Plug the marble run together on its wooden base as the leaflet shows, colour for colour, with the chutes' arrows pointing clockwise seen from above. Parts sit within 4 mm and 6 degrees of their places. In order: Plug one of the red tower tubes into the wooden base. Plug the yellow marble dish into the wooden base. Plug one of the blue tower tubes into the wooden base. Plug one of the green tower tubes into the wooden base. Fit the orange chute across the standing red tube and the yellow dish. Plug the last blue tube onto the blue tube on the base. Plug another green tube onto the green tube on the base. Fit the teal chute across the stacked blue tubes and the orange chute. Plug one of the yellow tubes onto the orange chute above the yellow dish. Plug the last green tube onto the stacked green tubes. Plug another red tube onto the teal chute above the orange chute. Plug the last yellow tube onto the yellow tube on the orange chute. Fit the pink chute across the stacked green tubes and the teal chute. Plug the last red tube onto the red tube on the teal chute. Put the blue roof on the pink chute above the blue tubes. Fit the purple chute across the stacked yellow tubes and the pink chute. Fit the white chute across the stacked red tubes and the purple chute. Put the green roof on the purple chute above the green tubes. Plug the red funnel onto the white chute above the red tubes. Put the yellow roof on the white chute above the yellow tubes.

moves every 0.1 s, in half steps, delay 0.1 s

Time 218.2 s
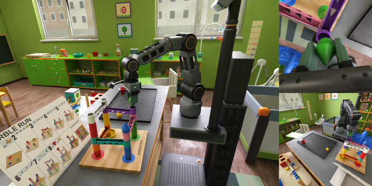C523 R484592440500600500458500591038e557524477

R502512491
R502514493
R501514498
R500516500
R500518500
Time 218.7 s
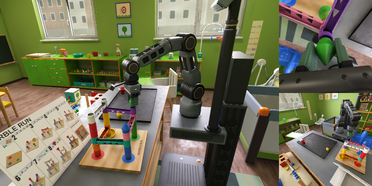C523 R484594439500600500458500591038e556524476

R500518502
R500516502
R500512500
hold
hold
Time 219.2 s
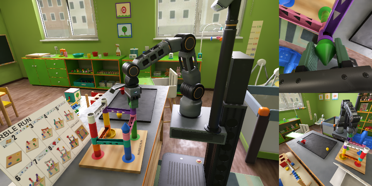C523 R484598439500600500458500591038e555525476

R500504500500500500516
R500502500
hold
hold
hold
hold
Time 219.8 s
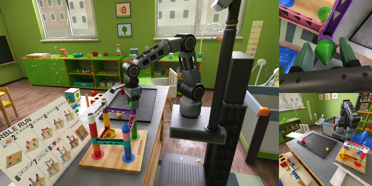C523 R484598439500600500458500591054e555525475

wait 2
R500482500500500500540
R500456500
R499430504
R498418515500502500500
R490438548499510502500
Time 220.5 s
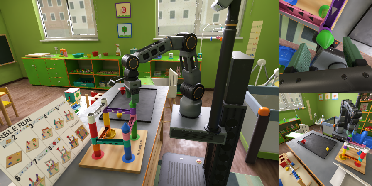C523 R484589439500600500458500591068e557524477

R482468583498516507500
R478498601498520507500
R477518603498522507500
R477532603498522509500
R477538605500522508500
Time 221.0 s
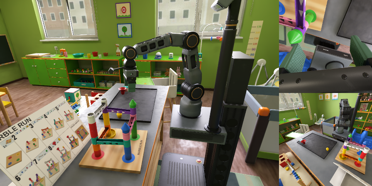C523 R479582463494600498474501597094e562522483

R477538603500520508500
R476540601500520508500
R477540603500522508500
R477542603500522508500
R477542603502522508500
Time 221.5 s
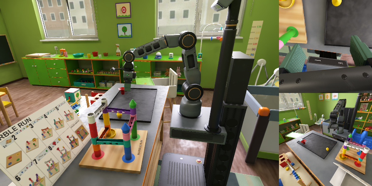C523 R473592491486599499494501600094e561522487

R479540602502522508500
R479540602502522508500
R477540603502520508500
R477542603502520510500
R477542603502522510500
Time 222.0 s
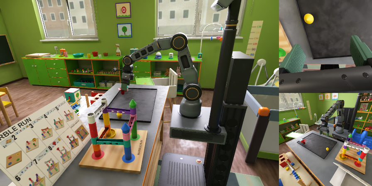C523 R467601516480598502512500599094e553525493

R477540603502522508500
R477542603504522507500
R479542602504522507500
R479540602504522507500
R477540603504522509500
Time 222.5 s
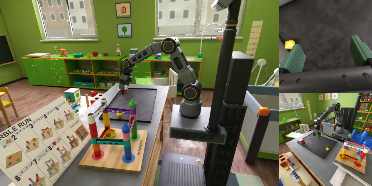C523 R460612547474596509534500594094e542531504

R477542603504520509500
R479542602504520507500
R479540602504522507500
R477540603506522507500
R478542601506522507500
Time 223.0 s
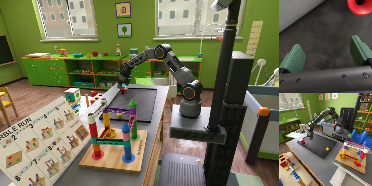C523 R455622575470594518552500586094e533543518

R478542601506522507500
R480538598506520507500
R482534583506516507500
R486530567503514505500
R488522549
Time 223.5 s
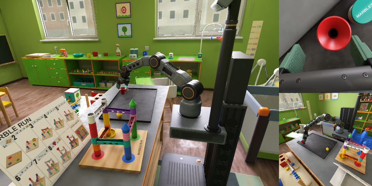C523 R449631600469591527566500575094e525561531

R492516533
R496510516
hold
hold
hold
hold
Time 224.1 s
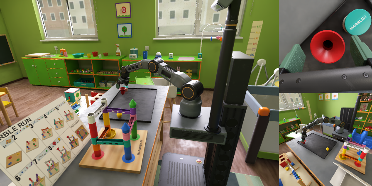C523 R448633606469591528568500574094e523569536

R499510502
R497520505
R499528504500502500500
R500530502
R500526502
R500520502
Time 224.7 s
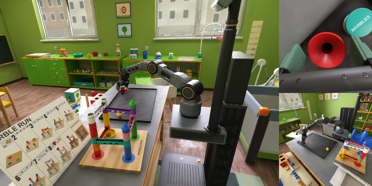C523 R448638607469591529568500573094e523572537

hold
hold
R500502498502500500460
R500502500500500500460
R498502500500500500460
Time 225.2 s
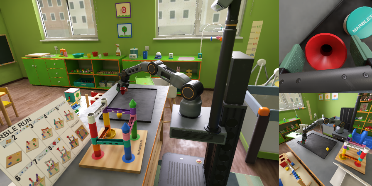C523 R448640607469591529568500573094e522573537

hold
hold
R500502500500500500460
R500502500500500500460
R500502500500500500490
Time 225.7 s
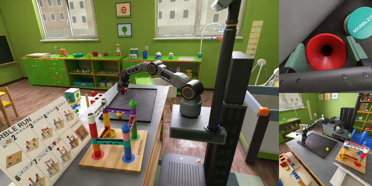C523 R448640607469591529568500573078e522574537

R500502500500500500490
R500502500500500500490
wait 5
R500480500
R500458494500498500500
R498442468500492500500
R494438437500486500500
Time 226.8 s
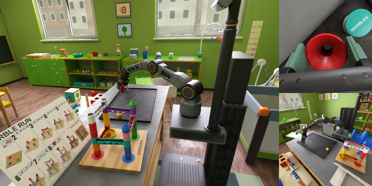C523 R448634606469591529567500574077e523571536

R493442415500484500500
R494450404500482500500
R493456399500480500500
R492458397498480499500
R492462395498480499500
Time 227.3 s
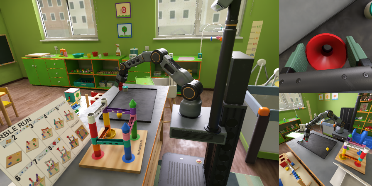C523 R446620584464590524555499583077e528551523

R492464397500480500500
R492462395500480500500
R490462395498480499500
R490462397498480499500
R492462395500480500500
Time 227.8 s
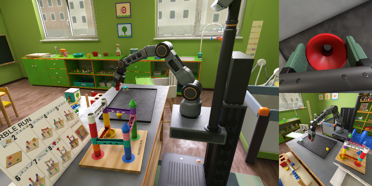C523 R444608552461591516537500593077e533538509

R494462394500480500500
R492464397500480500500
R492464397498480500500
R492462397498480500500
R492460397500480500500
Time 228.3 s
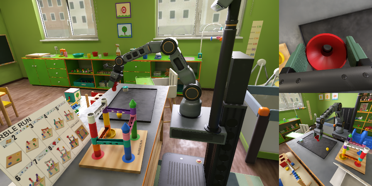C523 R442597523458590508519500598077e540531498

R492462395500480498500
R492464395500480500500
R492462397498480500500
R494462396498480500500
R492464397500480500500
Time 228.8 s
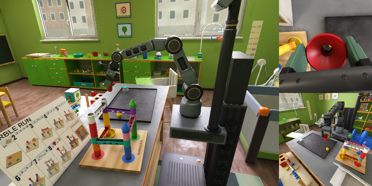C523 R440586495458591500500500600077e544528489

R492462397500480500500
R494462396498480500500
R494464396498480500500
R494464396500480498500
R492464397500480498500
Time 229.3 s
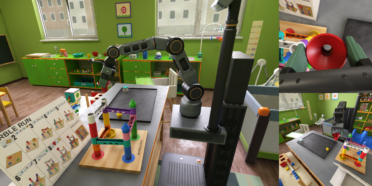C523 R438575466458591492482500598077e543529482

R494464396500480500500
R494464394499480502500
R494466394498480500500
R494472394500480500500
R493482392500480500500
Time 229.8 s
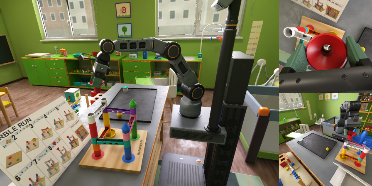C523 R437566440461591486465500594077e536534473

R494498394498482500500
R496518402498482500500
R498538428500484500500
R498554459500488500500
R500550485498492500500
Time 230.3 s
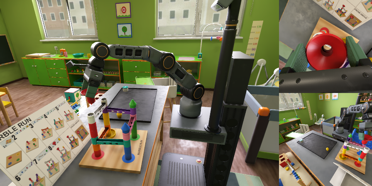C523 R435569413464591479449500586077e526545461

R501536496
R502518501
R500508502
hold
hold
R501502489
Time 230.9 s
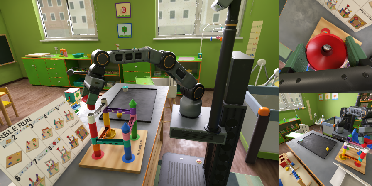C523 R435575412464591477447500585077e527544461

R503504479
R502504475
R502504477
R501504481
R500502485
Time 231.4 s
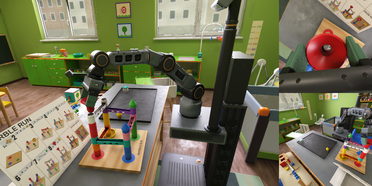C523 R435575407465591478447500585077e526547458

R500506494
R502512500
R502516501
R500516502
R500518500
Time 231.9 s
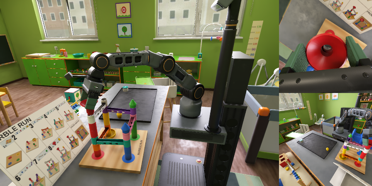C523 R435577405464591477447500585077e525548457

R500518502
R502512501
hold
hold
R500504500
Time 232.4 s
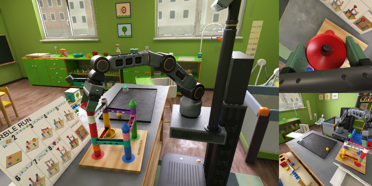C523 R435580405464591477447500585077e526547457

hold
R500504500500500500517
hold
R500502500
hold
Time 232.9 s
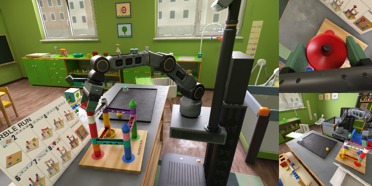C523 R435580405464591478447500585083e526547457

hold
hold
R508484506500500500460
R516466513
R528450528502498500500
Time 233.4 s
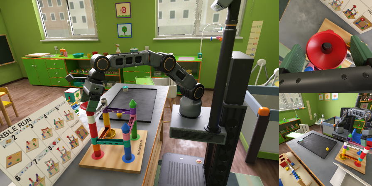C523 R436577405464591478447500585094e526547458

R532450545501496498500
R532478570502492493500
R527516588506488490500
R520542594508486490500
R517552591508486492500
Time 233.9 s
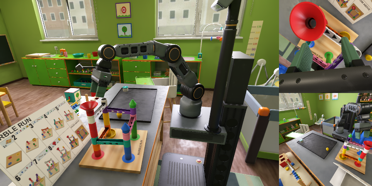C523 R444572423470593478441500581057e534536467

R514556587508486492500
R514560587508486490500
R512562588508486490500
R512562588508486492500
R512562586508488492500
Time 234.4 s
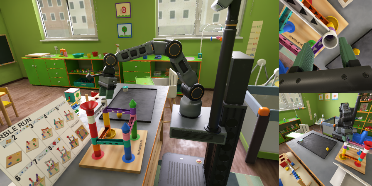C523 R448588447481596481430500572054e538532476

R512562588510488491500
R512562588511486493500
R512562586511486493500
R512562586511486493500
R512564586511486493500
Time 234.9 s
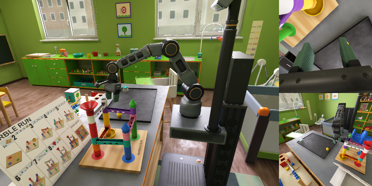C523 R451605471490599488422500562054e536532482

R511566584509488494500
R510568580509488494500
R511570576511486493500
R511570567511486493500
R507566552509490496500
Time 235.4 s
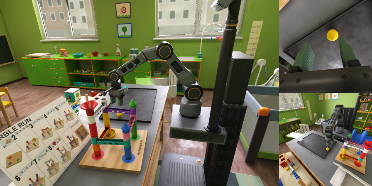C523 R454623493498600496414500551054e531536489

R505558536507492496500
R503546518
R500532506
R500518502
hold
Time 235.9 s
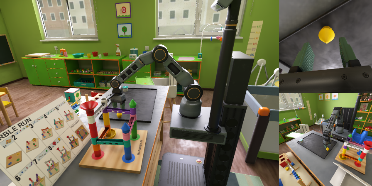C523 R455635499500600500412501547054e525541492

hold
hold
R498512500
R497522503
R499534502
R500542502
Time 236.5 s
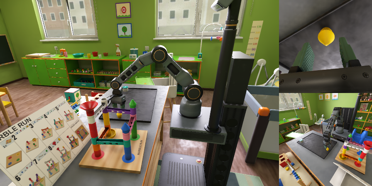C523 R454637500500600500412500547054e524542492

R500544500
R498538500
R500530500
R500522500
hold
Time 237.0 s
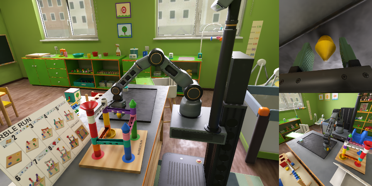C523 R454647500500600500412500547054e519546493

R500504500
R500502500500500502460
R500502500500500500460
R500502500500500500460
hold
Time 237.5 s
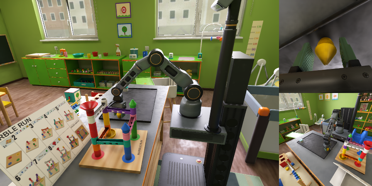C523 R454649500500600500412500547054e519547493

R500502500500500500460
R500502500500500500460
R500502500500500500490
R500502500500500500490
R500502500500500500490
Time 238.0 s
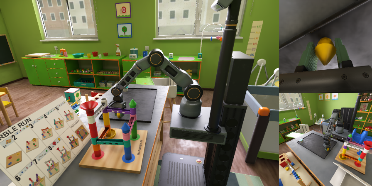C523 R454649500500600500412500547038e519547493

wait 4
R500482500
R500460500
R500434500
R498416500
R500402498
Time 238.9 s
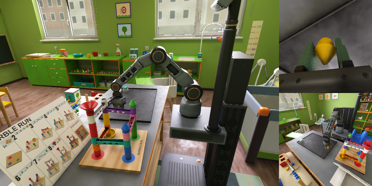C523 R454638500500600500412500547040e523543492

R500400494500502500500
R497404480500512500490
R493408465500524498490
R489414449500530498490
R489422439500530500500
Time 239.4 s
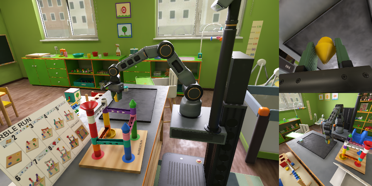C523 R453610494500600500418500557038e532535490

R488430429500530500500
R487434423500532500500
R485440417500532500500
R485446415498532499500
R485448415498532499500
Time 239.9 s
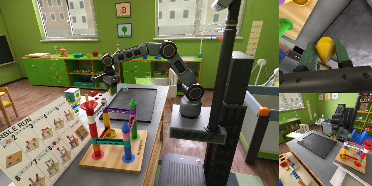C523 R450591473500600501439499579038e533534483

R484452413500530500500
R486458413500530500500
R486466415498530500500
R487486427498526500500
R490508443500518500500
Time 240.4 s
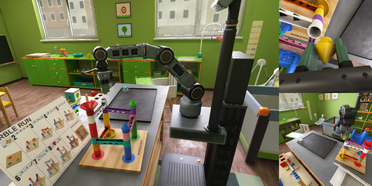C523 R446579450500600500464500593038e527540473

R494522469500510500500
R499524488
R502516500
hold
hold
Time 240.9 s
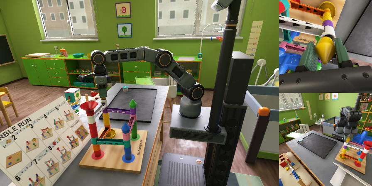C523 R445583444500600500470500596038e524543469

hold
R500504506
R499506511
R498510509
R499512504
R500516500
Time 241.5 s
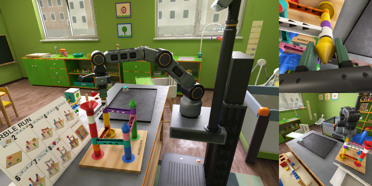C523 R444584445500600500470500595038e524543470

R502516500
R502518500
R500518502
R500512502
hold
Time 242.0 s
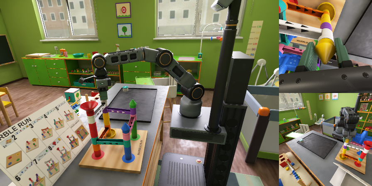C523 R444587445500600500470500595038e525543470

hold
R500508500502500500516
hold
hold
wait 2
R500500502
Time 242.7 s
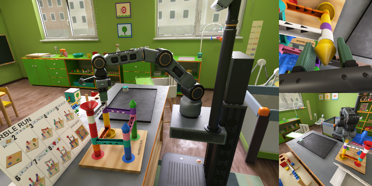C523 R444588445500600500470500595047e525543470

hold
hold
hold
hold
R500482500
R503460503500502500540
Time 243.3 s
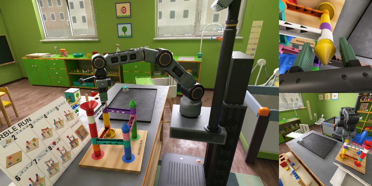C523 R444588445500600500470500595054e525543470

R517442518500506500500
R533436539500508500500
R548448560500512500500
R560466573500516500500
R566478582500518498500
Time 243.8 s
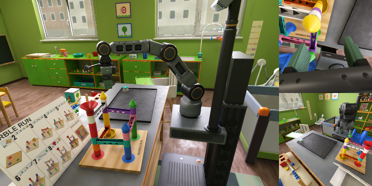C523 R452573455500600500478500598075e532536474

R567486584500518498500
R564494583500518500500
R563498579500516500500
R555502569502514500500
R543510555502510500500
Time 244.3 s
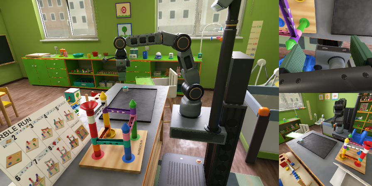C523 R469570475499600499493501600094e553525484

R528516536500506500500
R515520519
R506514507
R500506502501500498500
hold
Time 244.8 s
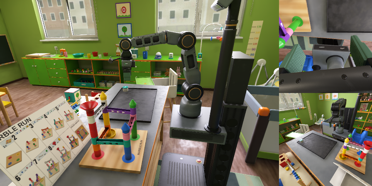C523 R476573484500600500498500600094e560523486

hold
hold
hold
hold
hold
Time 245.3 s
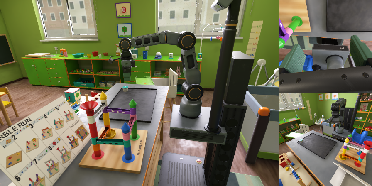C523 R476573484500600500498500600094e560523486

hold
hold
hold
hold
hold
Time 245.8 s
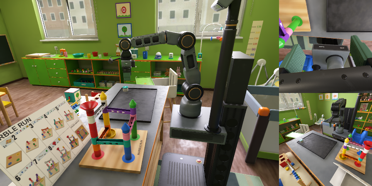C523 R476573484500600500498500600094e560523486

done
